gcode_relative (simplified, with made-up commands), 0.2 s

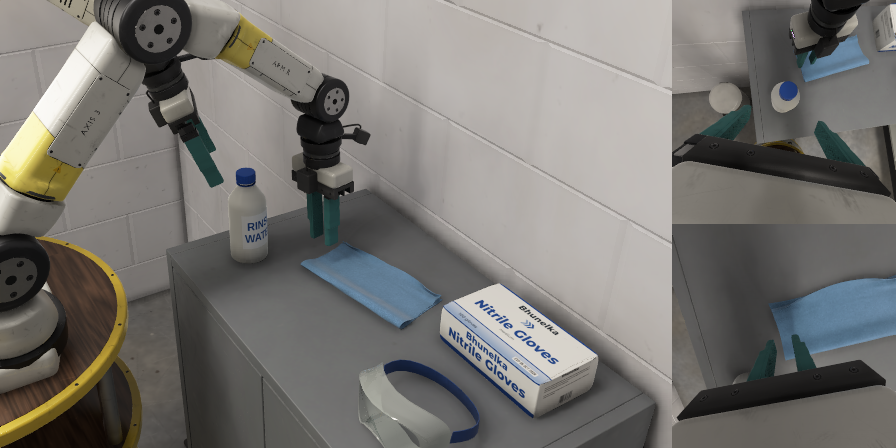R 629 -155 953, 1 -5 -100, 18 -98 5, 28. L 463 -55 1098, 35 -13 -93, -33 -94 0, 110. Camera -33 -1210 1736, 47 72 -52, 84 -54 1

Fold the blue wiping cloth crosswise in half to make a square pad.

T1 G91 G1 X2.3 Y0.1 Z-8.6 A0.0 B0.0 C0.5 S28.2
